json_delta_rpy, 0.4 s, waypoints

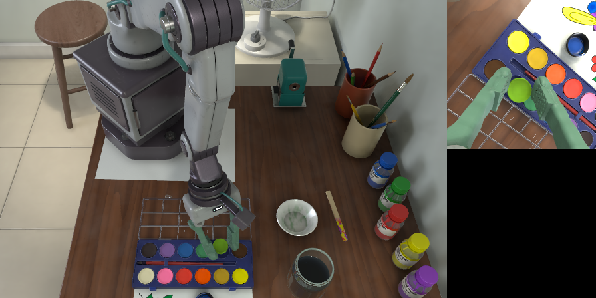R 342 -127 48, 36 -14 -92, -35 -94 0, 26. Camera 543 -343 728, -41 44 -80, 72 70 1

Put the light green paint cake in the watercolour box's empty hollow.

{"arm": {"position": {"x": -1.3, "y": 4.3, "z": -18.0}, "rotation": {"roll": 0.5, "pitch": 0.2, "yaw": -0.2}, "grip": 0.23}}
